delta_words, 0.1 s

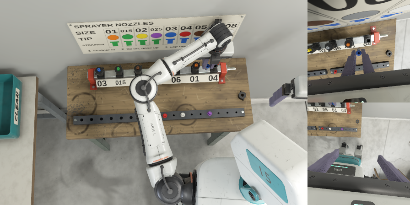R 394 905 230, 0 100 0, 100 0 -6, 128. L 201 1231 467, -1 100 -2, 100 1 4, 18. Base. Camera 1399, -1 97 25, 100 1 0

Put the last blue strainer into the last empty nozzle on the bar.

R right 0 tipaway 0 L right 32 down 4 away 19 tipaway 1 close 3 B500500500
